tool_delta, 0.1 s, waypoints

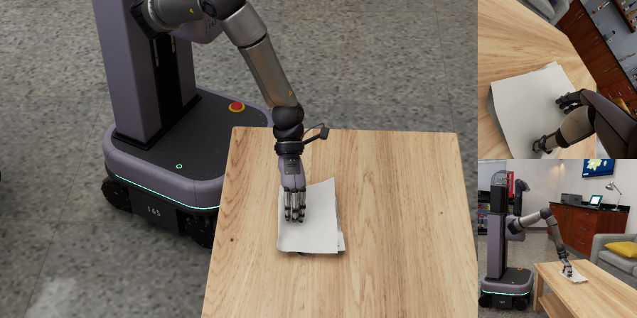R 68 1254 1239, -4 100 -5, 7 -5 -100, 71, tips 12 -2 105, 18 83 106, 4 81 106, -11 79 102. Camera 1699, -3 67 74, 100 5 0

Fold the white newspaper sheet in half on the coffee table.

R500501493501500500509t501494499i500504500m500505499r500507500
